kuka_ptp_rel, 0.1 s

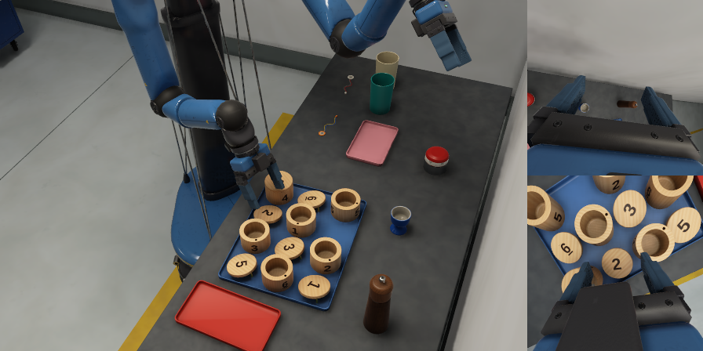R joints -14 5 113 0 -90 -6, 539 -102 95, 45 11 -88, 33 -94 5, 83. L joints 3 54 99 0 -105 -143, 736 254 471, 75 4 -66, 44 -77 45, 94. Torso joints 671. Camera 1418 -508 1146, -64 29 -71, 47 88 -6

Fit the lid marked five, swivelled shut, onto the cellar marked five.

R: PTP_REL {A1 2.95, A2 0.38, A3 -1.08, A4 0.69, A5 2.51, A6 1.84}
